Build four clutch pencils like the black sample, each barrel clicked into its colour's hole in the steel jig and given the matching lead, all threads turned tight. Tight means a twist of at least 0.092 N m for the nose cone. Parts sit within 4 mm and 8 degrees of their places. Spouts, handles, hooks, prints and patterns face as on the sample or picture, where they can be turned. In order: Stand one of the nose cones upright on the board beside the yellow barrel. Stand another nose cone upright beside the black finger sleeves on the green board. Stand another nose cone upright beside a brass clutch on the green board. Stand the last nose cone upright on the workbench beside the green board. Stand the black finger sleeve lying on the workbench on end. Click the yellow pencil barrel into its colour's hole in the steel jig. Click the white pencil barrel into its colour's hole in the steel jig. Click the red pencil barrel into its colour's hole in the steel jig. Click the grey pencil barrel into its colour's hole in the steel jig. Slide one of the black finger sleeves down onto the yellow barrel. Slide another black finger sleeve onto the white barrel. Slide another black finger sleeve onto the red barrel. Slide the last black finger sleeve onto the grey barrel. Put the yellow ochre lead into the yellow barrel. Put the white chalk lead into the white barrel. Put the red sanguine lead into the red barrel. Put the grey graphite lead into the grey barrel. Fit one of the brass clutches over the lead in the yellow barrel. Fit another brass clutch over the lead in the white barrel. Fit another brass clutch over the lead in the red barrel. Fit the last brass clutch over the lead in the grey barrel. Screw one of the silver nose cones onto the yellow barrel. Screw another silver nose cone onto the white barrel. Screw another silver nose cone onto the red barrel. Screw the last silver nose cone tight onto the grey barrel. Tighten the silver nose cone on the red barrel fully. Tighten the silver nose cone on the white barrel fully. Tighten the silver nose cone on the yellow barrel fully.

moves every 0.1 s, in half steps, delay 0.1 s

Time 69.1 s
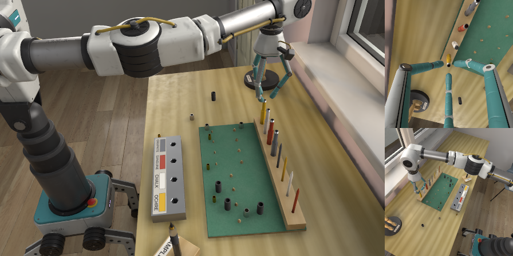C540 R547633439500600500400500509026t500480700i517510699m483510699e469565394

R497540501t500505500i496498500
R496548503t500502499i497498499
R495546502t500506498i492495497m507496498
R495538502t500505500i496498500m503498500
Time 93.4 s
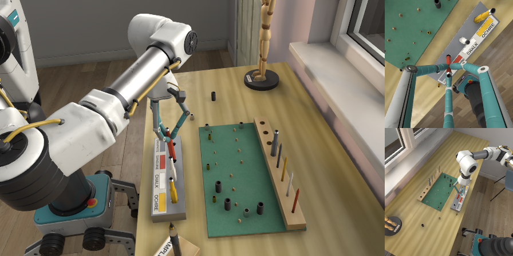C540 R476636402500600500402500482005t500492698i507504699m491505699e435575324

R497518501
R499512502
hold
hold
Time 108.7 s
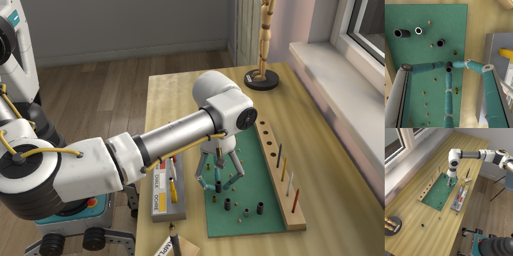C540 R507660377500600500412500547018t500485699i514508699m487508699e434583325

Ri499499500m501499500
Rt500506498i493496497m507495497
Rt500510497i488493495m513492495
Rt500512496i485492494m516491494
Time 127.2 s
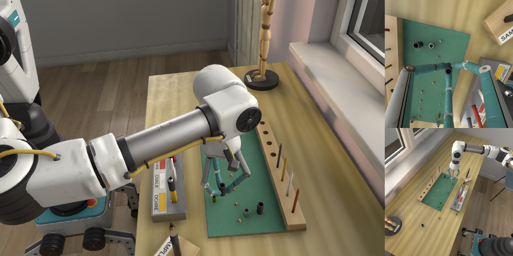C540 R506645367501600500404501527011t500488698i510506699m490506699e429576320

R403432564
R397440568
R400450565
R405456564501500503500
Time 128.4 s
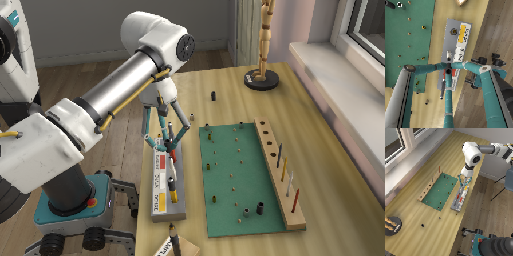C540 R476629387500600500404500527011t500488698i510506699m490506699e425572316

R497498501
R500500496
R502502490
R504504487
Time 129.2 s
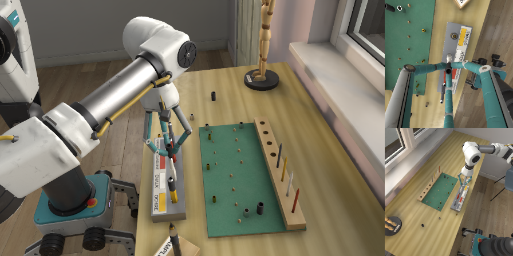C540 R477632384500600500404500527010t500488698i510506699m490506698e423572315

R497516501
hold
hold
R499502502i486493494m513493495
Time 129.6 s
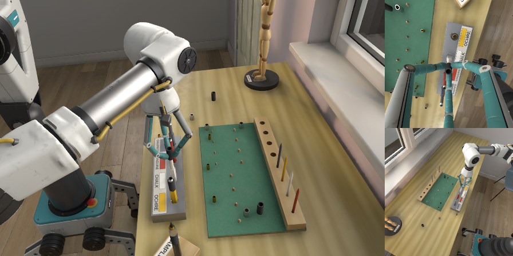C540 R477634384500600500404500527010t500488698i510505699m490506698e423573315

hold
hold
hold
Rt500515495i479488491m521488491
Rt500519492i475486488m524486488
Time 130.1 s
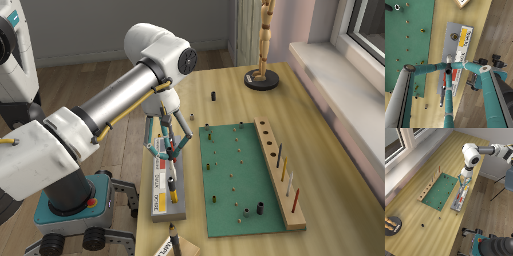C540 R477634384500600500404500527010t500488698i510506698m490506698e423573315

Ri475485488m525486488
R496502503
Rt500517494m525485488
R497502501
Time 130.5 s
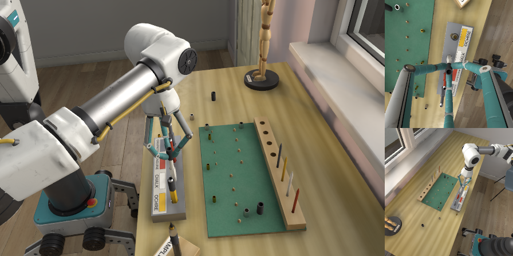C540 R477634384500600500404500527009t500489698i510506698m491506698e423573315

R499504502
R499508502
R499512502
R499514502
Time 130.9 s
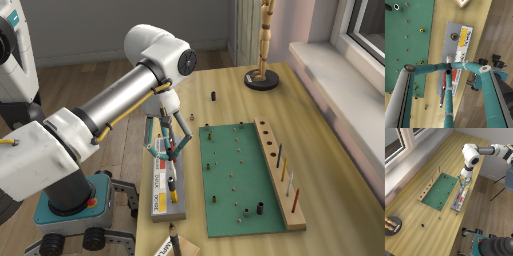C540 R477635384500600500404500527009t500489698i510506698m491506698e422573315

hold
hold
hold
hold
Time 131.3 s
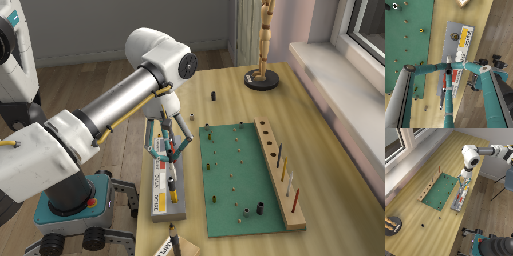C540 R477636384500600500404500527009t500489698i510506698m491506698e422574315

Rt500521492i470483485m529483485
Rt500525489i465480481m534480481
R497502501t500526489i464479480m535479480
R496504503m536479480
R496506503
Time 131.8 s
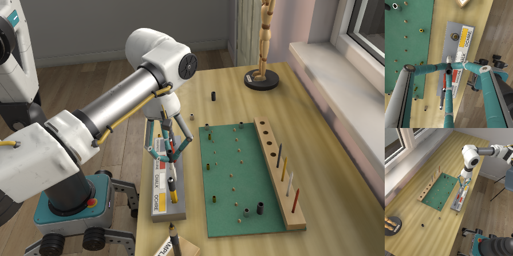C540 R477636384500600500404500527009t500489697i509506698m491506698e422574315

R496512503
R497518501
R497526501
R499530502
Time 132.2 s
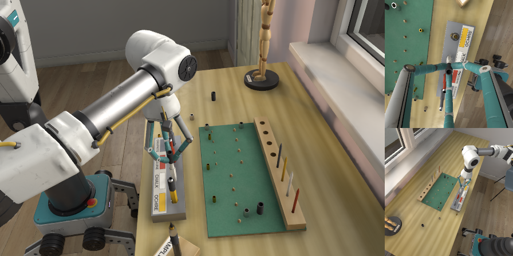C540 R477638384500600500404500527009t500489697i510506698m491506698e422574315

R499532502
R499534502
R497536501
R497528501
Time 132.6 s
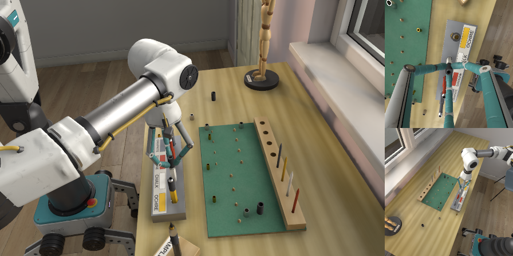C540 R477643384500600500404500527009t500489697i510506698m491506698e422576315

hold
R499518502t500527488m535479481
hold
hold
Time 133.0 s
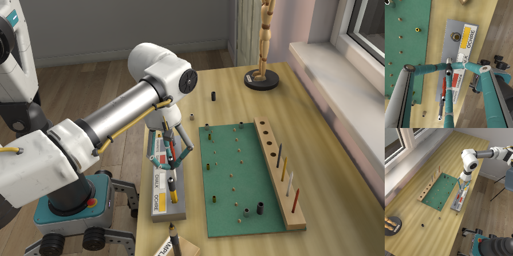C540 R477644384501600500404500527009t500490697i510506698m491506698e422576315

R497512501t500514495i481489492m518489492
R497506501t500500501i500499500m500499500
R497500501t500499500i501500500m499500500
R497492501
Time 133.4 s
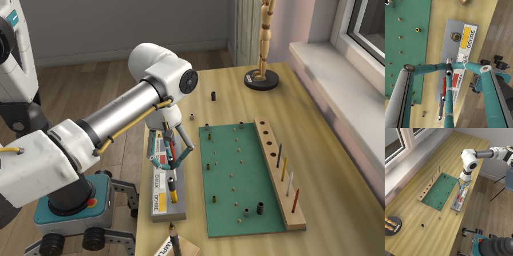C540 R477644384500600500404500527012t500488698i511507698m489507698e422576315

R496472503t500499500
R499450502t500499500i501500500m500501500
R507422499500498500500t500494500i505503500m495503500e506474501
R521410492500496500500t500492501i507504501m493504501
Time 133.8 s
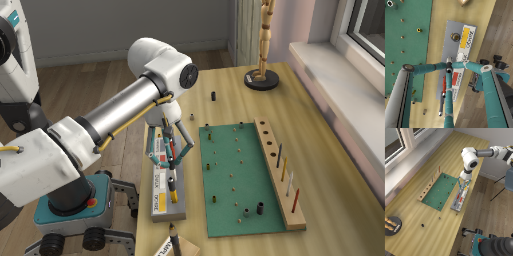C540 R478638384500600500404500527017t500486698i513508698m487508698e422574315

R553434477500490500500m493503501
R585476461500484500500m497501501
R608518450498480499500t500499501
R619544446498478499500
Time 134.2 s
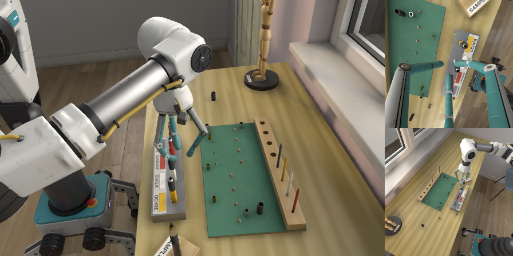C540 R490631379500600501402500520030t500479699i519511699m481511699e426572318

R619556446498478499500
R617560445498478499500
R617560445499478497500
R617560445499478497500
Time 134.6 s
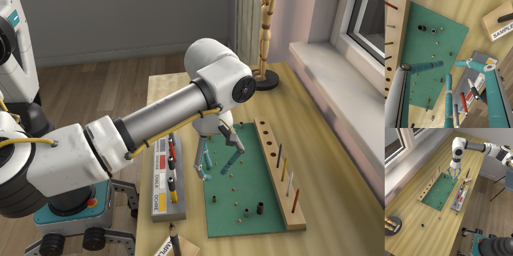C540 R510641369499600500400499507030t500479699i519511699m482511700e434576324

R612558447499478497500
R603554452499480497500
R582542462499484497500
R559530473497488496500
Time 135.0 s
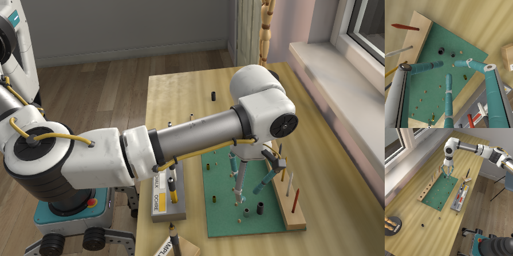C540 R527651361499600501400499496030t500479699i519511699m482511700e443579332

R534516485
hold
hold
hold
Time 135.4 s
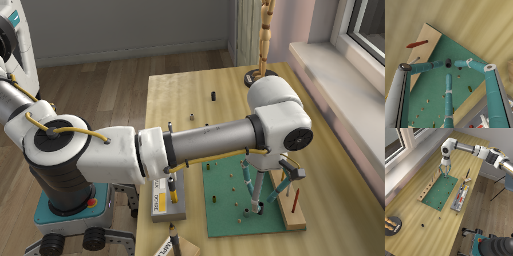C540 R532653359500600500400500493030t500479699i519511699m482511700e445579335

hold
R499512502t500503500i498499500m502498500
R499528502t500505500i494496500m504497500
R499540502t500505500i496498500m504497500
R499540502t500505500i496498500m504498500
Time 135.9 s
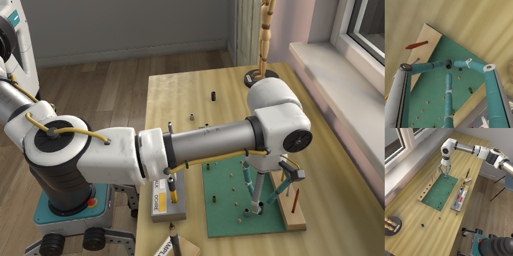C540 R532656359500600500400500493023t500482699i515509699m484509700e445581336

R498526504t500505500i496498500m504498500
R498512504t500504499i495497499m505497499
Rt500502500i499499500m502499500
Rt500502499i498499499m503499499
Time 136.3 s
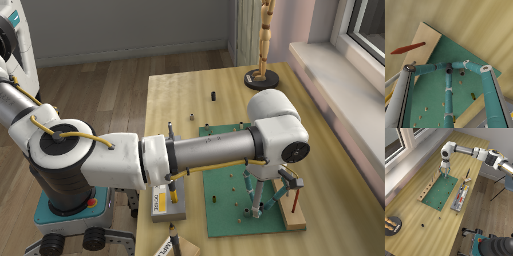C540 R532660359500600500400500493013t500487699i512507699m488506699e445582336

Rt500507498i492495497m508496497
Rt500511496i486492495m514492495
Rt500512496i485491494m515491494
hold
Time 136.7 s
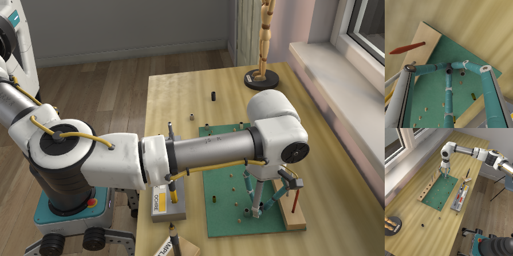C540 R532660359500600500400500493011t500489699i511506699m489506699e445582336

hold
R490484506
R481472513
R461456530
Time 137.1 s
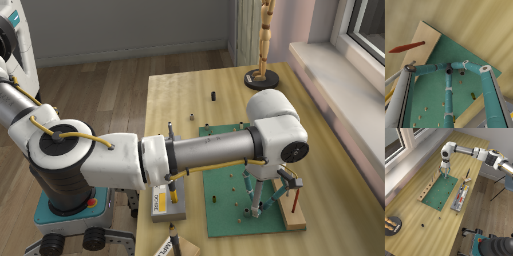C540 R531659360500600500400500493010t500489699i511506699m489506699e445582335

R440448547
R422442562
R409440570
R404440576502500501500e468480465
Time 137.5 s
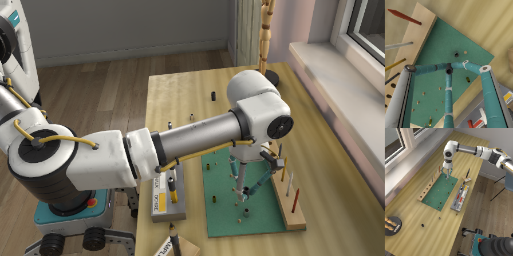C540 R520651368501600499400501493010t500489699i511506699m489506699e439579329

R401440577
R400442579
R399442578
R400444579
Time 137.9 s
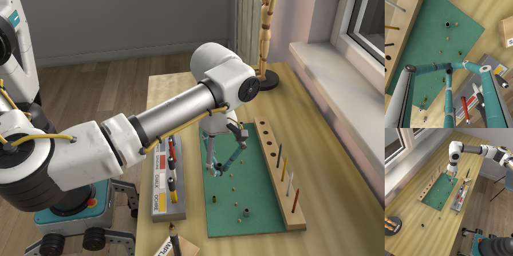C540 R504641381501600500400501493010t500489699i511506699m489506699e435576325

R399444578
R399446578
R399450578
R404456576
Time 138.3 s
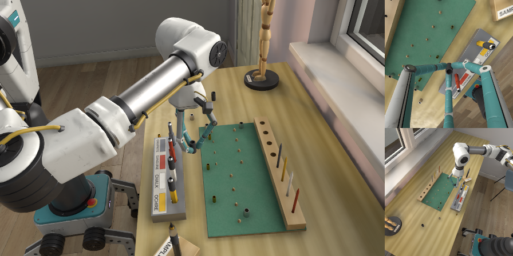C540 R488633393501600500400501493010t500489699i511506699m489506699e434574324

R414464570
R429480555
R448494539
R469502523
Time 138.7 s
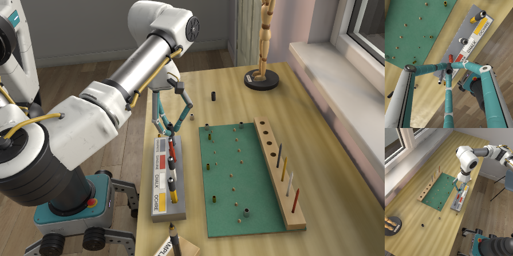C540 R476629403501600500400501493010t500489699i510506699m489506699e437574326

hold
hold
hold
hold
R502500496
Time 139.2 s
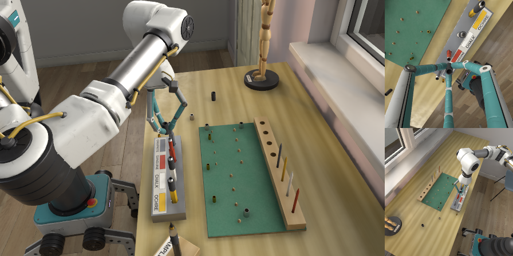C540 R474629404500600500400500493010t500489699i510506699m489506699e437574326

R505502489
R507506486
R506508487
R503510493
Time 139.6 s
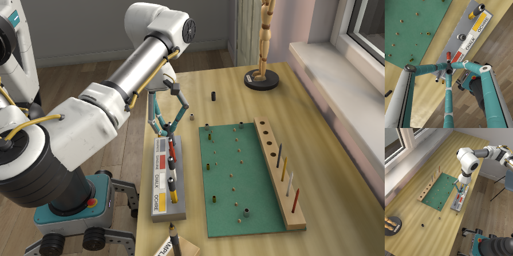C540 R475630402500600500400500493010t500489699i510506699m489506699e436575325

R500512496
R498516499
R497516501
R497512501
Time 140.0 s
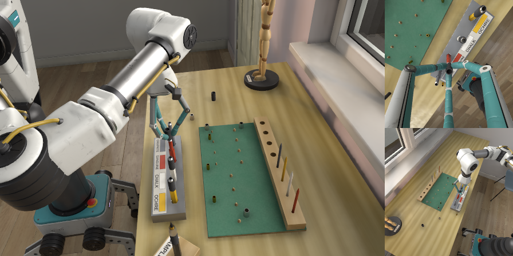C540 R476633402500600500400500493010t500489699i510506699m489506699e435575324

hold
hold
hold
Rt500513496i483490493m518491493
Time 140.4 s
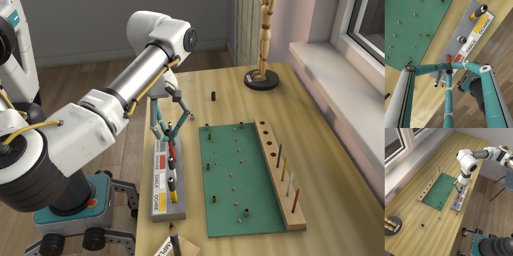C540 R476634402500600500400500493010t500489699i510506699m489506699e435576324

Rt500518493i476486489m525487488
R499502502t500519492i475485488m526486487
Rm526485487
Ri474485488
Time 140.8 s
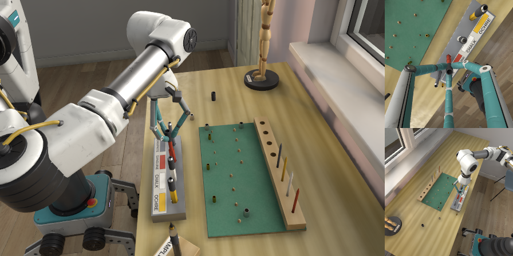C540 R476634402500600500400500493009t500490698i510506698m490506698e435576324

R496502503
R496506503
R496508503
R497512501
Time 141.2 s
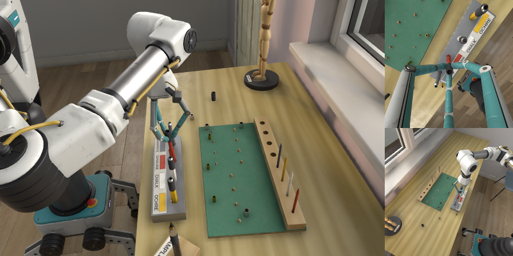C540 R476635402500600500400500493009t500490698i510507698m490506698e435576324

R499514502
hold
hold
hold
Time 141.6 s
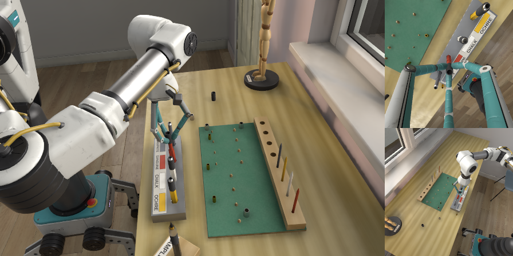C540 R476636402500600500400500493009t500490698i510507698m490506698e434577324

R497504501
hold
hold
Rt500522492i470481484m531483484
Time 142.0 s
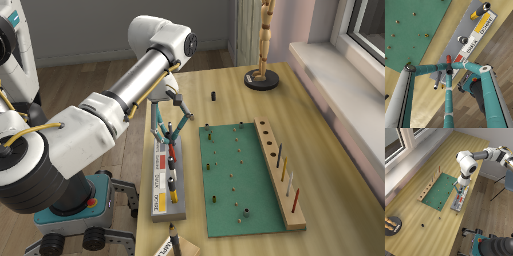C540 R476636402500600500400500493009t500490698i510506698m490506698e434577324

Rt500523491i468480483m532482483
hold
R497504501
R497508501m533482483
R497512501
R497520501
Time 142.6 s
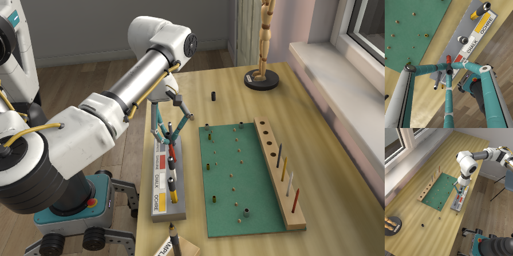C540 R476637402500600500400500493009t500490698i510506698m490506698e434577324

R497526501
R497530501
R496532503
R496534503
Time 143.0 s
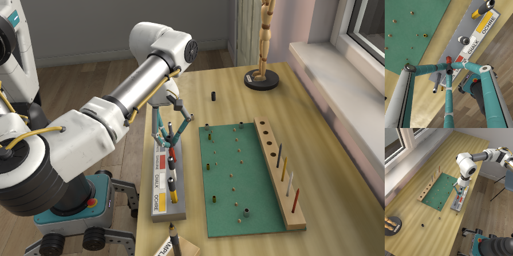C540 R476641402500600500400500493009t500490698i510506698m490506698e434578324

R497534501e495504497
R497526501
hold
hold
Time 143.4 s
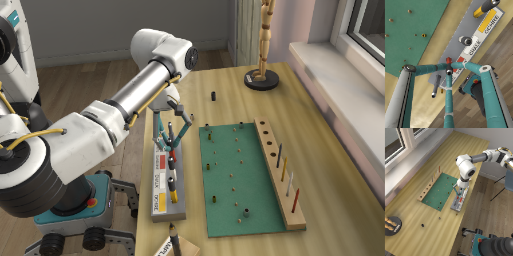C540 R476643402501600500400501493009t500490698i510506698m491506698e434578324

Ri467482483m531481483
Rt500524490i468482484m531481484
hold
R497510501t500513495i484490493m516490493
R497506501t500500501i500500501m501500500
R497502501t500499500i501500500m499501500
R497496501t500498500i501501500m499501500
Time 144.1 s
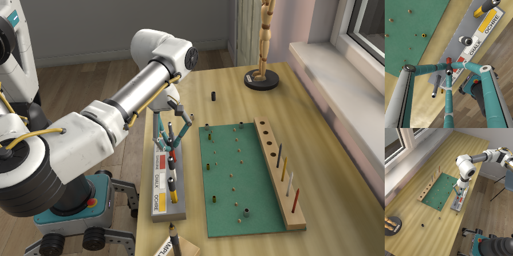C540 R476644402500600500400500493012t500489698i511507699m489507698e434578324

R497484501t500500499
R496466503t500499500
R498442508t500494500i505503500m495503500
R501418516t500491501i506503501m493503501
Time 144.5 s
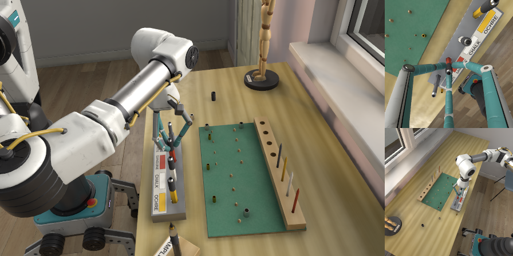C540 R476641402500600500400500493015t500487698i512507698m488508699e434577324

R512418541t500493501
R526442575m497501501
R539478605
R546508622
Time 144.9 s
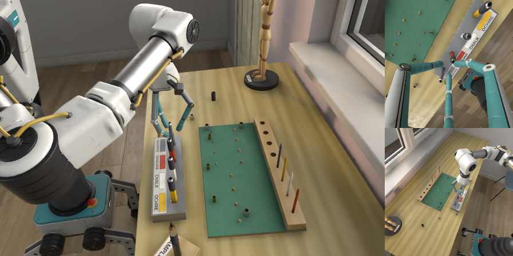C540 R479630409500600501400500493029t500479699i517510699m481511700e443575333

R546528626
R546538626i501501500
R547542624
R547542624
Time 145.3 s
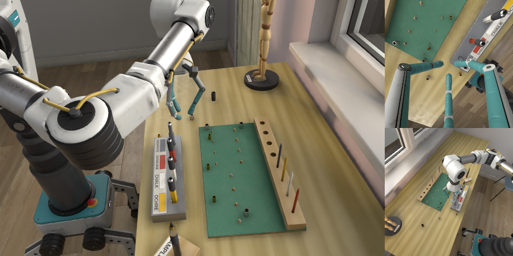C540 R487634429499600500400499493029t500479699i518511699m481511700e456578351

R545542623
R544542625
R545542623
R545542623
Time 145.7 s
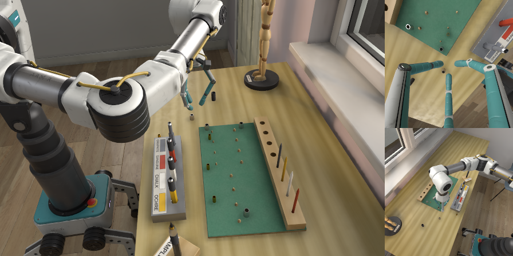C540 R495641450499600500400499493030t500479699i518511699m481511700e464581370

R547542624
R547542624
R544540621
R542538613
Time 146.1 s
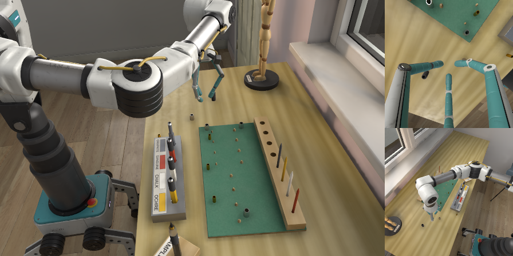C540 R503649470499600500400499493030t500479699i518511699m481511700e467583392

R534530596
R526524575
R516514550
R508506526
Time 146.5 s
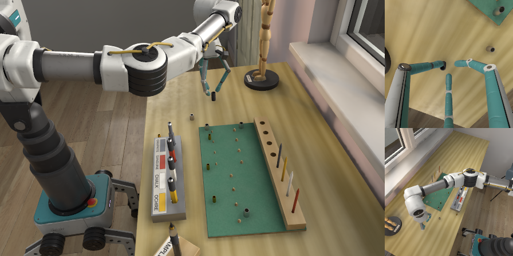C540 R509654485499600500400499493030t500479699i518511699m481511700e467583407

hold
hold
hold
R497514501t500502500i498498500m503499500
